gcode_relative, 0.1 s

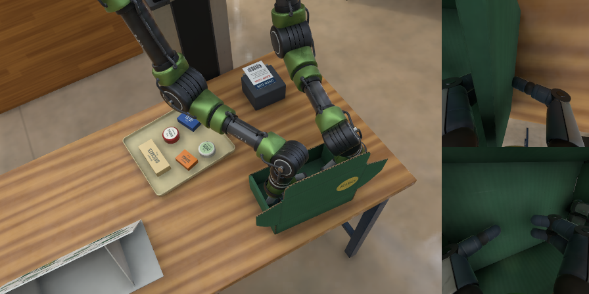R 523 16 15, 3 39 -92, 7 92 39, 44, tips 0 -31 129, 12 31 131, -12 31 131. L 535 173 8, -1 -17 -98, 8 98 -17, 9, tips 0 2 129, 12 -24 130, -12 -24 130. Base. Camera 940 -318 1141, -51 17 -84, 46 88 -10

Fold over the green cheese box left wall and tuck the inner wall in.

T1 G91 G1 X0.0 Y0.0 Z0.0 A0.0 B0.0 C0.0 S61.5
T2 G91 G1 X-0.2 Y-0.9 Z2.3 A-1.5 B0.1 C0.0 S0.0
T2 M100 (thumb) 0.0 -2.1 -1.5
T2 M100 (index) 0.0 1.9 -1.1
